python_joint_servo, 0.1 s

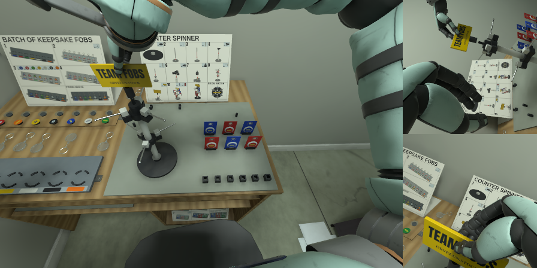R joints 118 40 -71 112 -138 96 -87, 423 89 384, 14 46 -88, 98 -16 7, 0, tips 13 33 104, 19 47 105, 6 45 105. L joints -4 57 51 127 140 -94 -19, 332 365 311, 56 -20 -80, -30 85 -43, 14, tips 12 -26 105, 20 -53 106, 6 -53 105. Torso joints 289. Base. Head -10 48. Camera 110 -12 550, 60 -12 -79, -18 -98 2
right.servo_j([2.057, 0.696, -1.238, 1.947, -2.404, 1.667, -1.526])
right.gripper.move(0.000)
right.move_thumb(0.013, 0.033, 0.104)
right.move_index(0.019, 0.047, 0.105)
right.move_middle(0.006, 0.045, 0.105)
left.servo_j([-0.065, 0.994, 0.892, 2.217, 2.451, -1.639, -0.339])
left.gripper.move(0.014)
left.move_thumb(0.012, -0.026, 0.105)
left.move_index(0.020, -0.053, 0.106)
left.move_middle(0.006, -0.053, 0.105)
torso.move(0.289)
base.move(0.000, 0.000, 0.000)
head.move(-0.181, 0.837)

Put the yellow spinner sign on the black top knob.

right.servo_j([2.041, 0.701, -1.236, 1.953, -2.400, 1.635, -1.556])
right.move_thumb(0.015, 0.047, 0.100)
right.move_index(0.018, 0.042, 0.104)
right.move_middle(0.005, 0.038, 0.102)
left.servo_j([-0.066, 0.994, 0.892, 2.216, 2.452, -1.640, -0.340])
left.move_thumb(0.012, -0.025, 0.105)
